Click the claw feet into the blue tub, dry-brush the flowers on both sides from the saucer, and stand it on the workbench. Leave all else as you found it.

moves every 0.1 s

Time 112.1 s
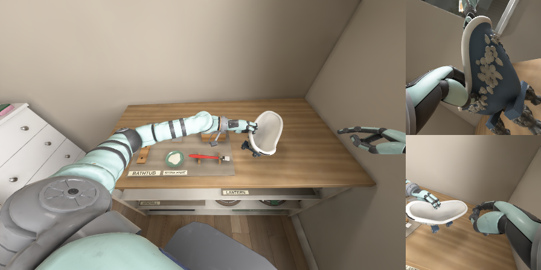C549 R587579294454585525518482597000t528565579i524592602m505534554e624538190 L541612342571568515430568523001t507461602i518450603m503444606e427589318 E527542

L499502498498498493500
hold
L499497499
Lt511478488m499516491
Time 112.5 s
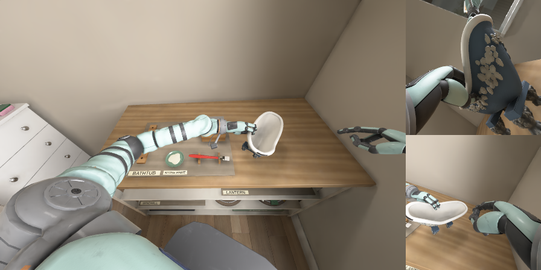C549 R587579295454585525518482597000t528565579i524592602m505534554e624538191 L541613342574566516432570522001t508461602i519451603m505444606e427594314 E527542

hold
L498499500498500498500
L496502502496500496500t512477488
L494506505494500493500
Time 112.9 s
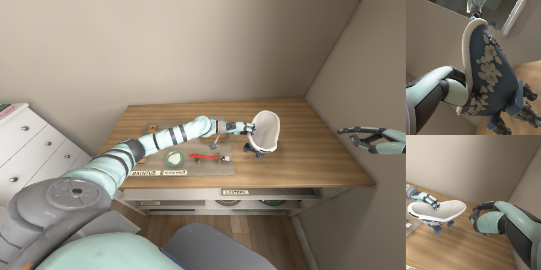C549 R587579295454585525518482597000t528565579i524592602m505534554e624538191 L541614343576564513435573519001t509462602i519450604m502445605e427597313 E527542

L492510507492500492500e512531478
L491512507491500491500e515530476
L492511506492500492500e516524480
L494508504495500495500t512476486m502514492e513516486
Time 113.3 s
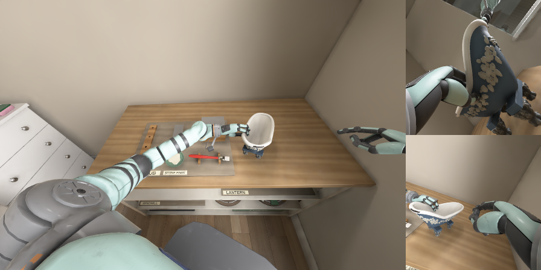C549 R587579295454585525518482597000t528565579i524592602m505534554e624538191 L538620347582557505443581510001t509462603i519450604m502445605e432608304 E527542

L497506501497500497500
L499503499
L499500499
L499499499t511478487i498512495m500515492e506504496
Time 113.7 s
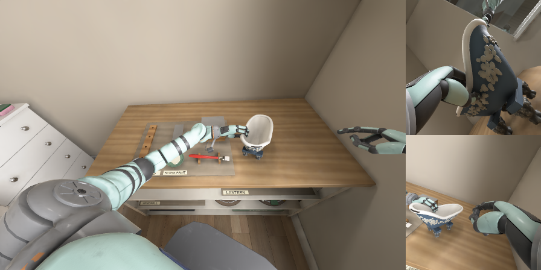C549 R587579295454585525518482597000t528565579i524592602m505534554e624538191 L537622347583556504444582509001t511461602i519449604m504445605e434611302 E527542

Le506504497
hold
hold
L499497499
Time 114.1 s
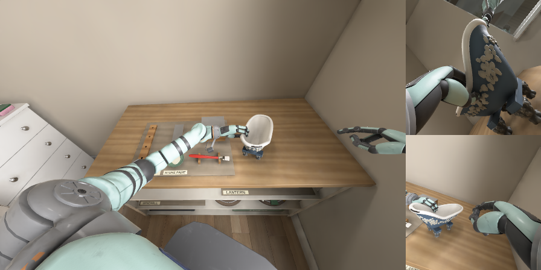C549 R587579295454585525518482597000t528565579i524592602m505534554e624538191 L538622347583556504444582509001t511461602i518449604m504445605e435612301 E527542

hold
hold
Lt512478488
hold
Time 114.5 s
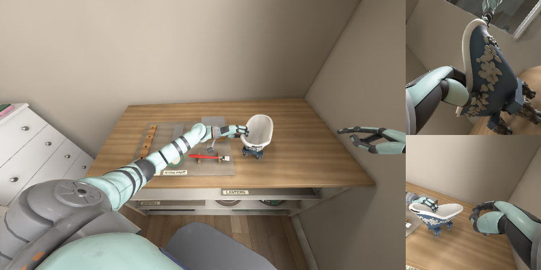C549 R587579295454585525518482597000t528565579i524592602m505534554e624538191 L537622347583556504444582509001t511461602i518449604m504445605e435612301 E527542

hold
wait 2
Lt512479488
L499498499500500500500t506489496i499506498m499507497
Lt500501500i500499500m500499500
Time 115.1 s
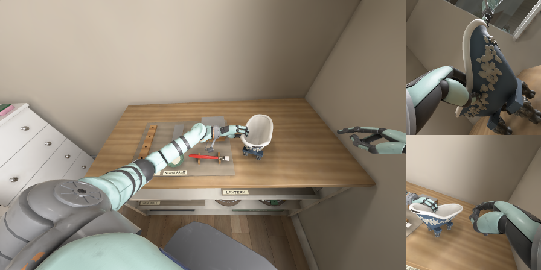C549 R587579295454585525518482597000t528565579i524592602m505534554e624538191 L538622347583556504444582509003t511462603i518448604m504444605e435612301 E527542

hold
Lt501501500i500498500m501499500
Lt501501500i500498500m500499499
Lt501502500i500497500m500498499
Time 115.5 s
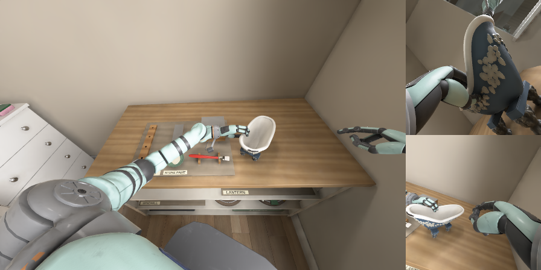C549 R587579295454585525518482597000t528565579i524592602m505534554e624538191 L538622347583556504444582509008t510464603i518446604m505441606e435612301 E527542

Lt502517501i500490501m499492499
Lt503527500i500484501m499485499
Lt502523501m499485500
Lt501512500i500493500m499494500
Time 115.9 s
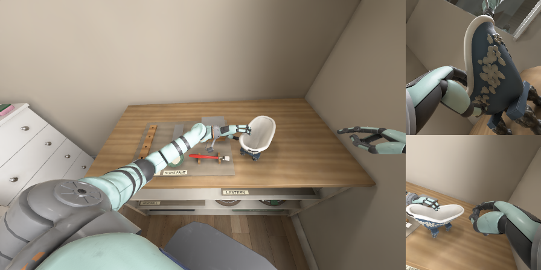C549 R587579295454585525518482597000t528565579i524592602m505534554e624538191 L537622347583556504444582509046t513488604i518431605m504426605e435612301 E527542

Li500499500m500502500
Li500502500m500505500
Lm500505500
hold
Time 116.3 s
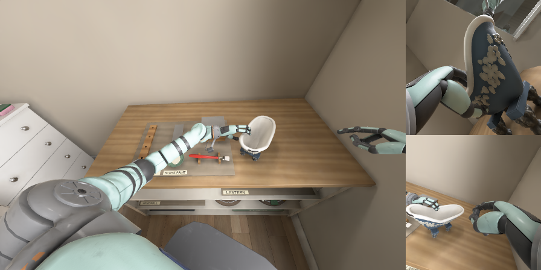C549 R587579295454585525518482597000t528565579i524592602m505534554e624538191 L537622347583556504444582509044t513489604i518432605m503431605e435612301 E527542

L498497499
L496494499500500499500
L490489499
L483484499
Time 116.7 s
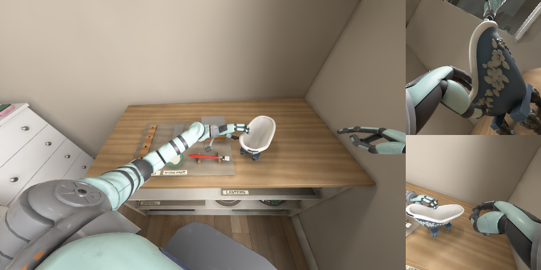C549 R587579295454585525518482597000t528565579i524592602m505534554e624538191 L535620347583555504444583509044t513489604i518432605m503432605e432611301 E527542

L476478498
L469472497
L465470496
L464470496e471492494
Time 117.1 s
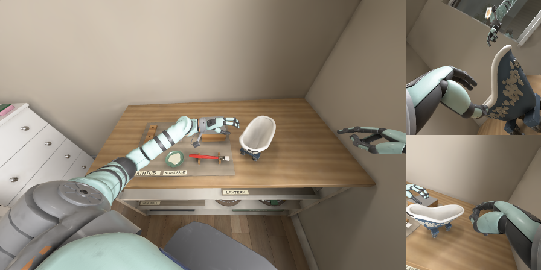C549 R587579295454585525518482597000t528565579i524592602m505534554e624538191 L521608346583556505444583509044t513489604i518432605m503432605e419607301 E527542

L469473497e476493494
L476478497e481491497
L485486498
L493494499
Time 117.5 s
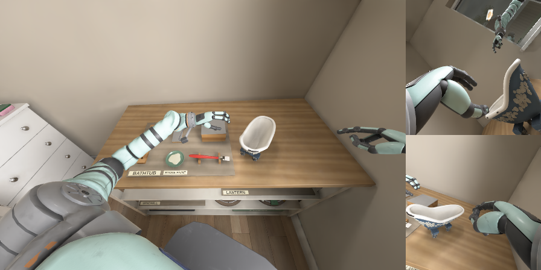C549 R587579295454585525518482597000t528565579i524592602m505534554e624538191 L512600345583556504444583509044t513489604i518432605m503432605e410604299 E527542

hold
hold
hold
L500498499
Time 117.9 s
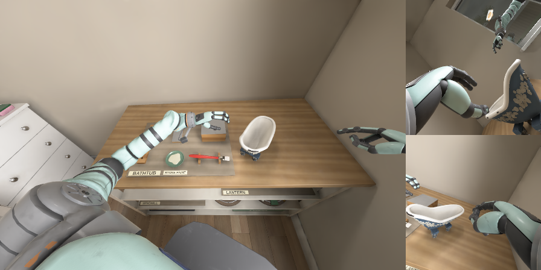C549 R587580295454585525518482597000t528565579i524592602m505534554e624538191 L512600345583555504444583509044t513489604i518432605m503432605e410604299 E527542

hold
hold
hold
hold
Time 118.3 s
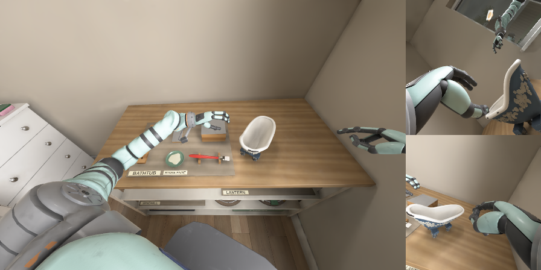C549 R587579295454585525518482597000t528565579i524592602m505534554e624538191 L512600345583555504445583509044t513489604i518432605m503432605e410604299 E527542

done
